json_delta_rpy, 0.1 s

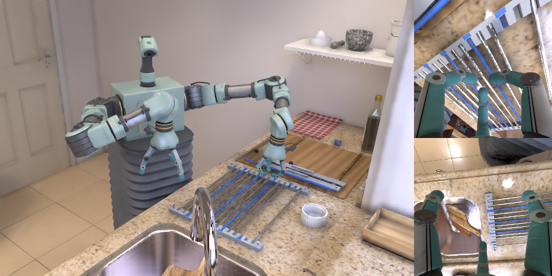R 428 -107 439, -1 0 -100, 22 97 0, 142, tips 0 -82 147, 71 41 147, -71 41 147. L 480 326 321, -11 -6 -99, 90 41 -13, 23, tips 0 20 133, 17 -9 132, -17 -10 133. Base. Camera 1557 -613 1128, -78 47 -42, 50 86 2

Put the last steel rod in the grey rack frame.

{"left": {"position": {"x": -18.4, "y": 16.2, "z": -0.2}, "rotation": {"roll": 0.4, "pitch": -0.4, "yaw": -0.2}}}
